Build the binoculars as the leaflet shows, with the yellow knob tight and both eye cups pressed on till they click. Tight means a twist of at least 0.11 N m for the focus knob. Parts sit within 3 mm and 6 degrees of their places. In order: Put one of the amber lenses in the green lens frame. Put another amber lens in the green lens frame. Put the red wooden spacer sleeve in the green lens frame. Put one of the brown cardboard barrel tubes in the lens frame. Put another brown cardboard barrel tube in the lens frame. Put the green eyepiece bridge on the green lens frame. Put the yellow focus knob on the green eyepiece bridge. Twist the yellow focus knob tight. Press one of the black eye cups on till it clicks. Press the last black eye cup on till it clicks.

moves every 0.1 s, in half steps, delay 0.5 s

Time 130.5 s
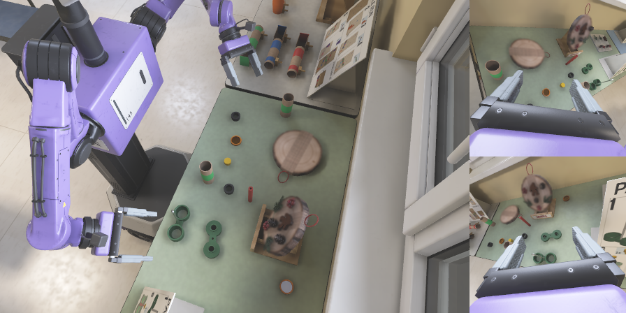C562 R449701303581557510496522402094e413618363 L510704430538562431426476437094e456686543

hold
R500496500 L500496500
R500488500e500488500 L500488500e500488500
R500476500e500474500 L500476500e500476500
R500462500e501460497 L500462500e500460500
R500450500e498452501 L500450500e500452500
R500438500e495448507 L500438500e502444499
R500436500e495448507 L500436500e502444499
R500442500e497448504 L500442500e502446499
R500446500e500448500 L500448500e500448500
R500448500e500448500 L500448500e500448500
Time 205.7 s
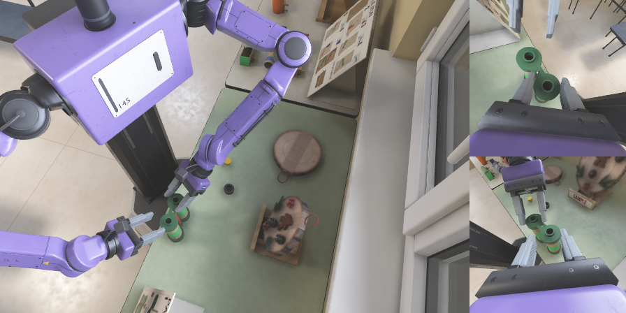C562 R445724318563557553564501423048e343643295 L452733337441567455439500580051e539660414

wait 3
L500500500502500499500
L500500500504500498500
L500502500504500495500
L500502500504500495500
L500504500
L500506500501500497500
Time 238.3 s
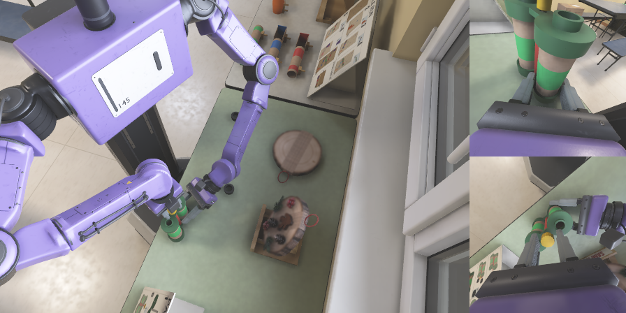C562 R452731330500600500570499572025e396644277 L452761337428542445440500580051e520695433

R500500500500610500500e482530501
R500500500500628500500
R500500500500634500500e480540504
R500500500500636500500
R500500500502636499500
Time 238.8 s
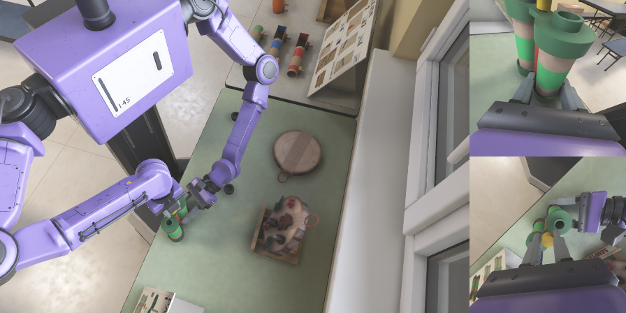C562 R453731330500600500581499558025e395645277 L452761336428542446440500580051e520695433

R500500500502636499500
R500500500502634499500e479534507
R498500501500634500500
R498500501500636500500
R498500501500636500500e481538511
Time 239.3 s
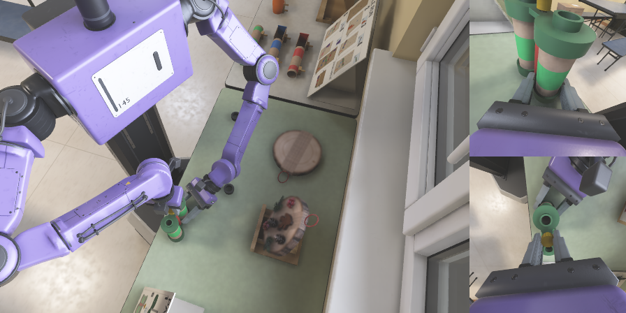C562 R453731330500600500594500467025e391653278 L452761336428543446440500580051e520695433

R500500500502636499500
R500500500502634499500
R500500500502636499500
R498500501502636499500
R499498503502636499500e484534516
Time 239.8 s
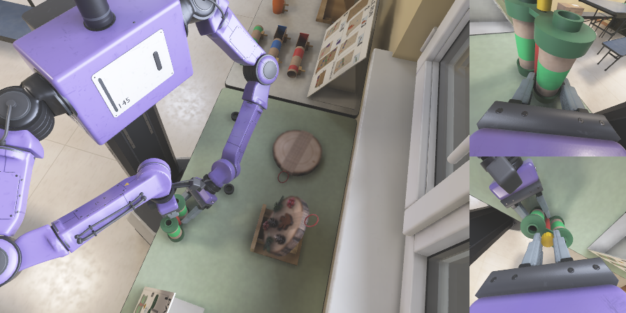C562 R453732330500600500531499405025e388658280 L452761337428542446440500580051e520695433

R499498503502634499500
R501500502502634499500
R501500502502636499500
R501500502502636499500e485536519
R501500502502636499500
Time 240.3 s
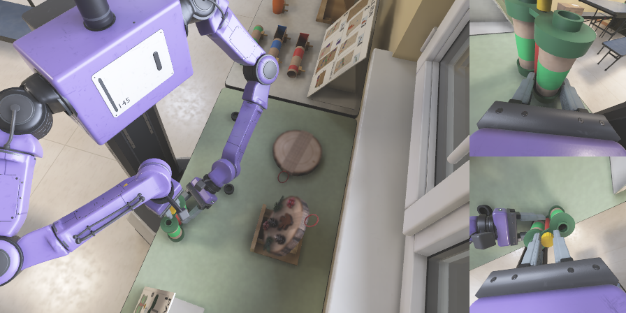C562 R453732330500600500427500431025e384667283 L452761337428542446440501580051e520695433

R501500502502634499500
R501498502502634499500
R501498502502632499500e487536526
R501500502502614499500
R501500502500588500500
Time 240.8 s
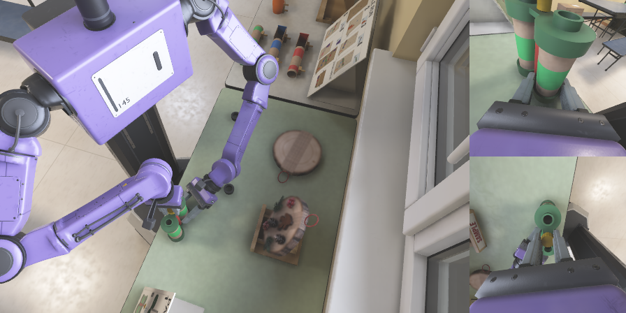C562 R452732330500600500403500526025e381674286 L452761337428542445440501580051e520695434

R501500502500552500500
hold
hold
hold
hold
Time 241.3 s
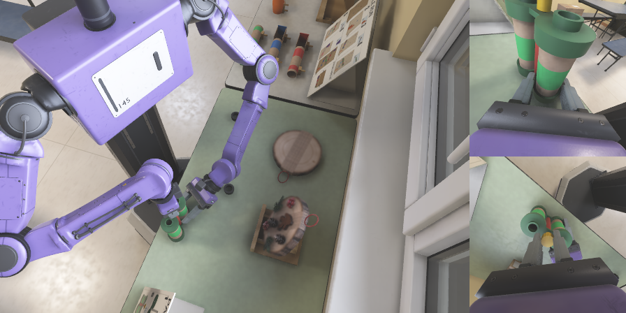C562 R452731330500600500459500591025e379680290 L452760337428542445440500580051e520695434

R500498500499500498512
hold
R500500500
hold
R500500500500488500500
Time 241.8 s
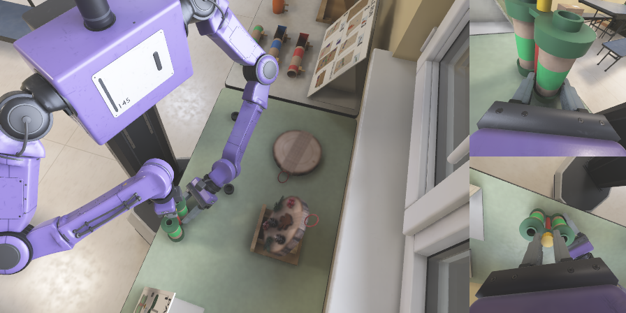C562 R452732330500600500481500598025e378682292 L452761337428542445440500580051e520695434

R500500500500466500500
R500500500500434500500
R500500500500402500500
R500500500500380500500e510470481
R500500500500370500500
R500500500500368500500
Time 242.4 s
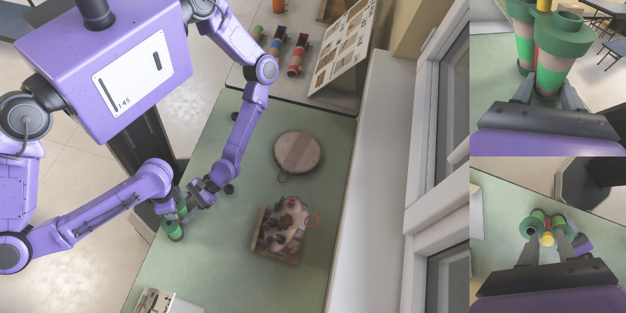C562 R452731330500600500479501598037e378682292 L452761337428542445440500580051e520695433

R500498500500366500500
R500498500500366500500
R500498500498366501500e514470483
R500500500498366501500
R500500500500366500500
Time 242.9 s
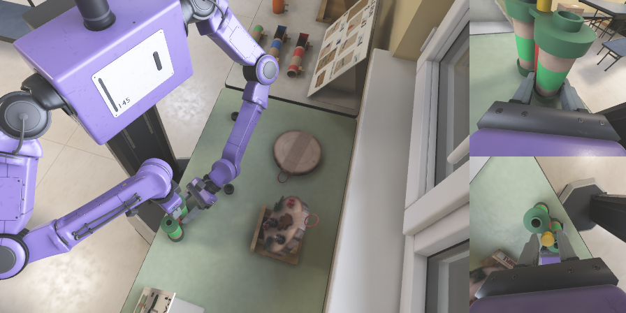C562 R453732330501600500420501561037e380676288 L452761337428542445440500580051e520695433

R500500500500366500500
R500500500500366500500e513468486
R500500500500366500500
R500498500500366500500
R500498500500366500500e513472491
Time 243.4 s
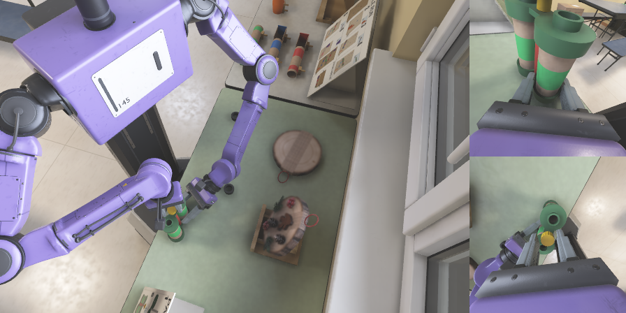C562 R453731330500600500410500455037e384668283 L452761337428542445440500580051e520695433

R500498500500366500500
R501500502500366500500
R500500500500366500500
R500500500500366500500e518470495
R500500500500366500500
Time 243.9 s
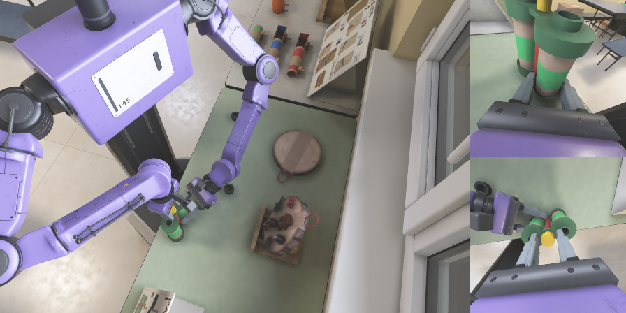C562 R453732330500600500480500402037e386662281 L452761336428542445440500580051e520695433

R500500500500366500500
R500500500500366500500e518466495
R500498500498366501500
R500498500498364501500
R500498500500376500500e517468498
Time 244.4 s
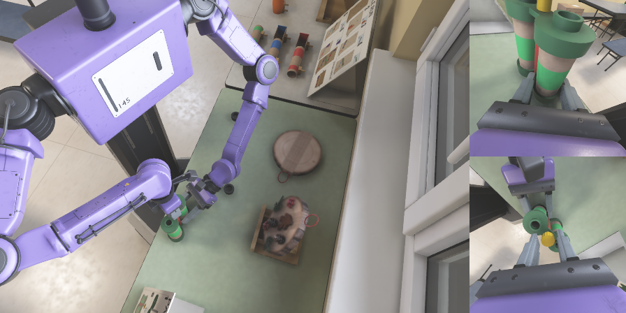C562 R453731330500600500579500439037e390654278 L452761337428542445440500580051e520695433

R498500501500400500500
R500500500500432500500
R501502502500464500500
hold
hold
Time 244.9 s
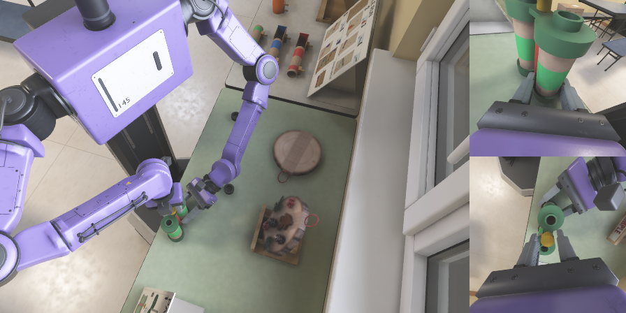C562 R453731330500600500593500536037e395646277 L452761337428542445440500580051e520695433

hold
R500500500500500500484
hold
hold
hold
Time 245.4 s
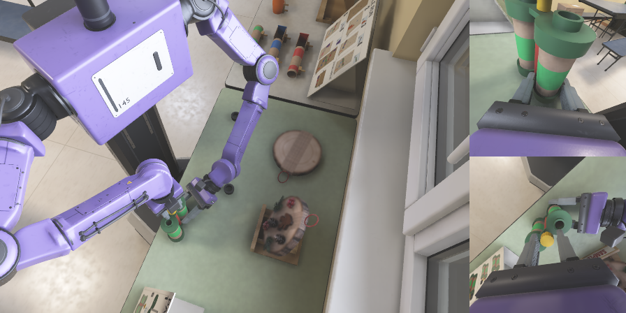C562 R453732330501600500572499569037e396644277 L452761337428542445440500580051e520695433

R500500500500504500500
R500500500500522500495
R500500500500548500500
R500500500500582500500e487524500
R500500500500610500500
R500500500500626500500e476540502
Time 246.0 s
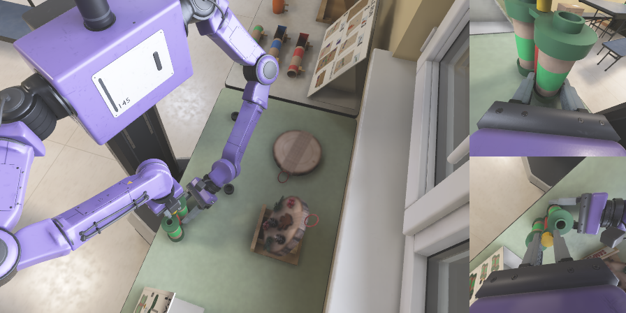C562 R453732330500600500572500569025e396644277 L452761337428542445440500580051e520695433

R500500500502632499500
R500500500502634499500
R500500500502636499500
R501498502502634499500
R501498502500634500500e481536506
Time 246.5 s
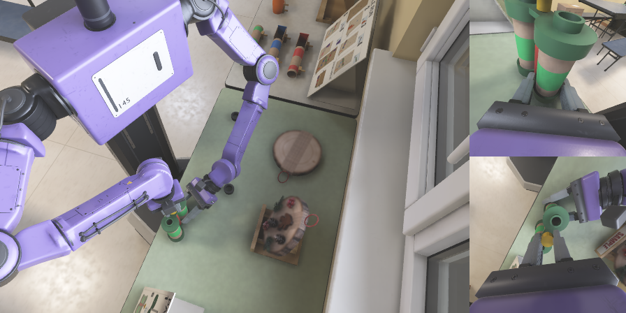C562 R453732330500600500597500524025e394649278 L452761337428542446440500580051e520695433

R499498503500634500500
R498500501500634500500
R498500501502634499500
R500500500502634499500e481534511
R500500500502636499500
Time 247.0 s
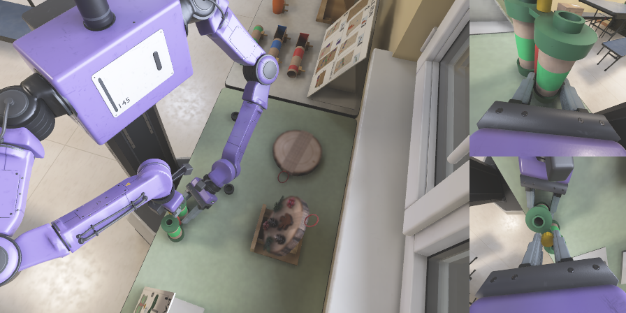C562 R453732330500600500572500430025e390656279 L452761336428542446440500580051e520695433

R500498500502636499500
R501498502502634499500
R501498502502634499500e484534516
R499500503502634499500
R498500501502634499500
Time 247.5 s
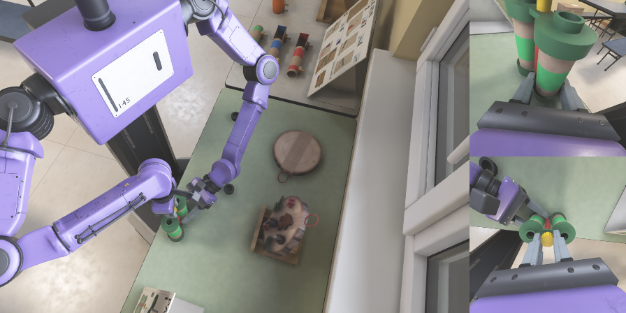C562 R453732330500600500479500402025e386663281 L452761337428542446440500580051e520695433

R498500501502634499500
R500498500502634499500e485534519
R501498502502636499500
R501500502502634499500
R501500502502634499500
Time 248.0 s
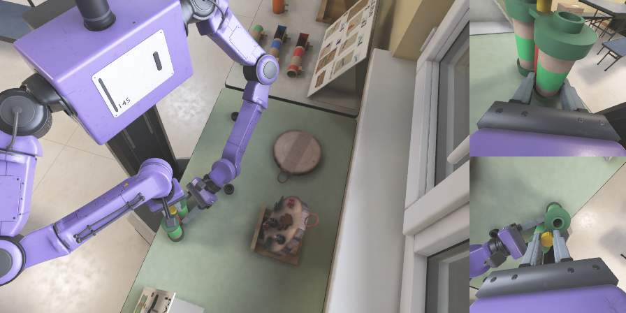C562 R453732330500600500406500466025e383670284 L452761337428542446440500580051e520695433

R500500500502630499500e487536526
R500500500502612499500
R500500500500588500500
R501498502500552500500
hold
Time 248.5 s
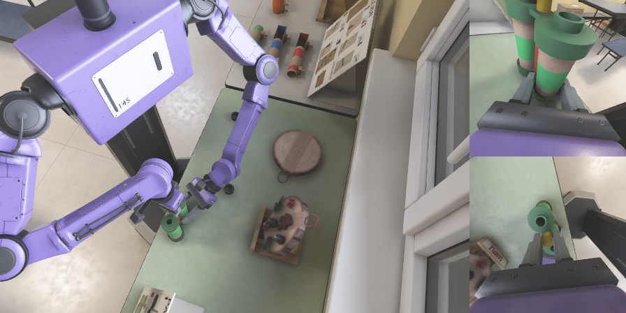C562 R453732330501600500422501562025e380677288 L452761337428542445440500580051e520695434

hold
R500500500503502501500
hold
hold
hold
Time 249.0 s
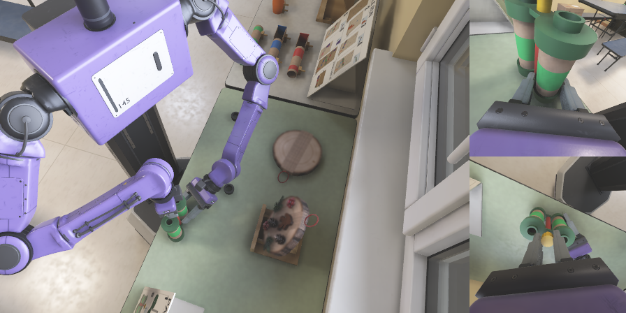C562 R453732330500600499478501597025e378682292 L452761337427542445440500580051e520695434

R501498502500500500512
hold
hold
R498500501
R498500501500496500500
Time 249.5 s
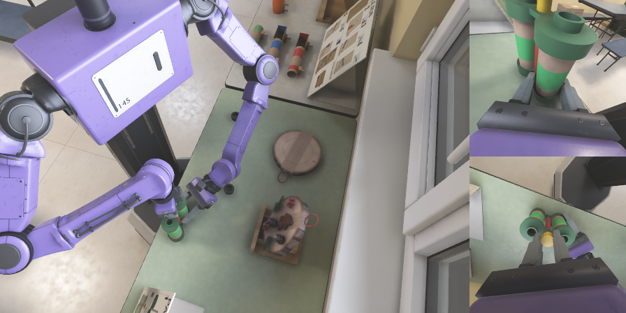C562 R453732330500600500481500598025e378682292 L452761337427542446440500580051e520695433

R498500501500478500500
R500500500500452500500
R500500500500418500500
R502500499500392500500
R500500500500376500500e512468480
R500500500500370500500
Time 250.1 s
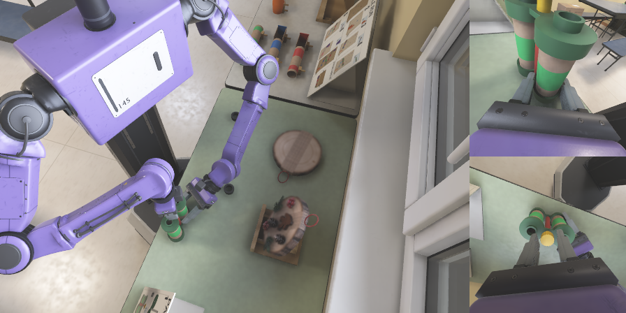C562 R453732330500600500479500598037e379682292 L452761337428542445440500580051e520695433

R498500501500368500500
R500498500500366500500
R500498500500366500500e511470483
R500498500500368500500
R500500500500368500500
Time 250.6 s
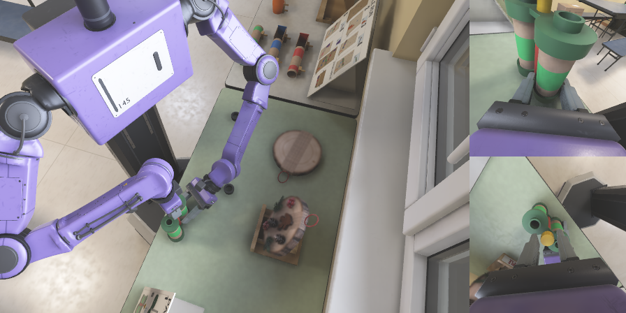C562 R453732330500600500428500569037e380677288 L452761337428542445440500580051e520695433

R500500500500368500500
R500500500500368500500
R500500500500368500500e512472489
R500500500500368500500
R500500500500368500500
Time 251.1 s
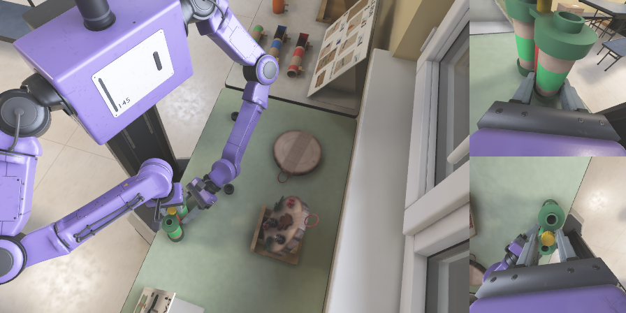C562 R453732330500600500403500476037e383670284 L452761337428542445440500580051e520695433

R500498500500368500500
R500498500500366500500e513470491
R500498500500366500500
R498500501500368500500
R500500500500368500500
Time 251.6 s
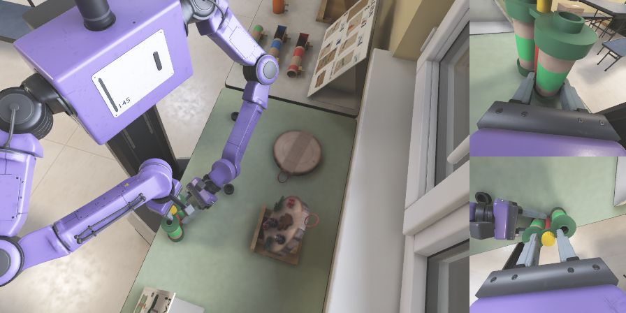C562 R453732330500600500467500405037e386663281 L452761337428542445440500580051e520695433

R500500500500368500500e515470494
R500500500500368500500
R500500500500368500500
R500498500500368500500
R500498500500370500500e519464497
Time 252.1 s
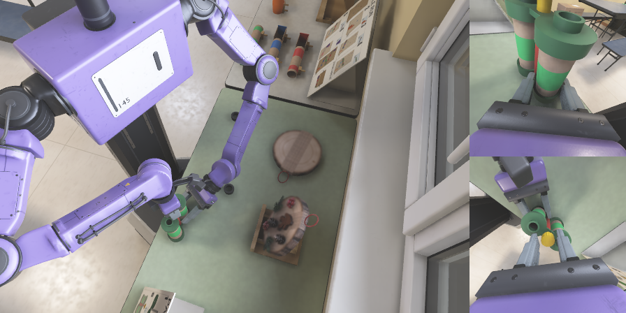C562 R453732330500600500570500428037e390655279 L452761337428542445440500580051e520695433

R500500500500390500500
R498500501500414500500
R500500500500448500500
R501500502
hold
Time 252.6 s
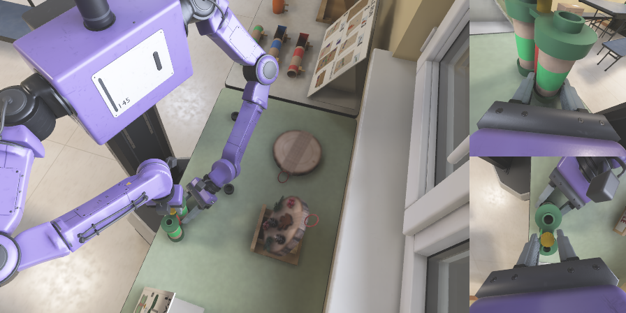C562 R453732330500600500598500520037e394647278 L452761337428542445440500580051e520695433

hold
hold
R498500501500500500484
hold
hold
